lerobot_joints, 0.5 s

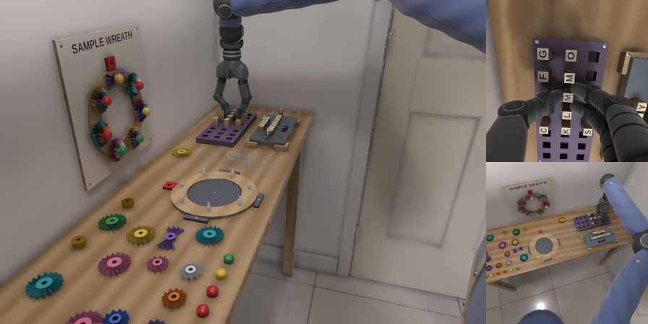R joints 111 34 -128 61 -76 27 -83, 958 -478 52, -1 0 -100, -96 -30 1, 10, tips 0 -17 177, 15 15 178, -15 16 179. Torso joints 509. Base. Camera 218 540 478, 51 -74 -45, -83 -56 0
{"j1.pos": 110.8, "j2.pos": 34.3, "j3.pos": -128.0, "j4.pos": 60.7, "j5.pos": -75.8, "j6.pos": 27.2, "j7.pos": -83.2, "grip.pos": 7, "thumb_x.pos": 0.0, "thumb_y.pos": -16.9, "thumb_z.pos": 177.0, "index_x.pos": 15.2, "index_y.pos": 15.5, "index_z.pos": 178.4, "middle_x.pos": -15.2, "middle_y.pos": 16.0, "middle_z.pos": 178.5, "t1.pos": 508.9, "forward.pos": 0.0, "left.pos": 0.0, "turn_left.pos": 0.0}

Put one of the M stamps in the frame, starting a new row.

{"j1.pos": 111.4, "j2.pos": 34.1, "j3.pos": -128.1, "j4.pos": 60.3, "j5.pos": -76.4, "j6.pos": 27.6, "j7.pos": -83.6, "grip.pos": 0, "thumb_x.pos": 0.0, "thumb_y.pos": -12.2, "thumb_z.pos": 175.1, "index_x.pos": 15.2, "index_y.pos": 12.5, "index_z.pos": 177.7, "middle_x.pos": -15.2, "middle_y.pos": 12.9, "middle_z.pos": 177.5, "t1.pos": 509.0, "forward.pos": -0.1, "left.pos": 0.0, "turn_left.pos": 0.0}
